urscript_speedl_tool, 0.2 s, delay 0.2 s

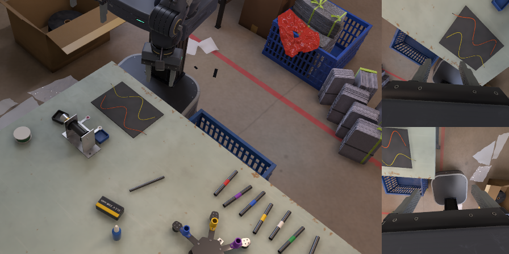R -217 866 1094, 0 100 0, -85 0 53, 110. L 24 932 884, 1 100 0, -99 0 15, 59. Camera 1882, 10 79 60, 99 -13 0

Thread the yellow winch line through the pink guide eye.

speedl(in_tool([-0.093, 0.079, -0.019, 0.00, 0.00, 0.00]), a=5) # right
rq_move(0) # right
speedl(in_tool([-0.081, 0.176, 0.128, 0.02, -0.02, -0.95]), a=5) # left
rq_move(188) # left
